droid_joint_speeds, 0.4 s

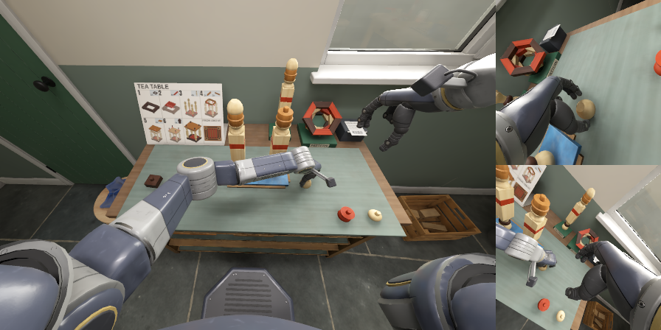R joints 74 92 -48 110 89 -96 27, 424 -295 371, 0 0 -100, 99 15 0, 67, tips 15 6 124, 24 88 126, 6 88 125, -10 40 66, -22 39 60. L joints -19 67 -79 51 46 -51 32, 505 -240 47, 0 0 -100, -71 71 0, 55, tips 15 -12 124, 24 -82 125, 6 -82 125, -10 -40 66, -22 -39 60. Torso joints 561. Base. Camera 109 0 636, 62 2 -78, 3 -100 0

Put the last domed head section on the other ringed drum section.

[0.00, 0.00, 0.00, 0.00, 0.00, 0.00, 0.00, 0.30, 0.000, 0.000, 0.000, 0.000, 0.000, 0.000, 0.000, 0.000, 0.000, 0.000, 0.000, 0.000, 0.000, 0.000, 0.000, -0.01, -0.07, 0.00, -0.06, -0.03, 0.09, -0.01, 0.56, 0.000, -0.011, 0.000, -0.001, 0.014, 0.000, 0.000, 0.014, 0.000, 0.000, 0.000, 0.000, 0.000, 0.000, 0.000, 0.000, 0.000, 0.000, 0.000]
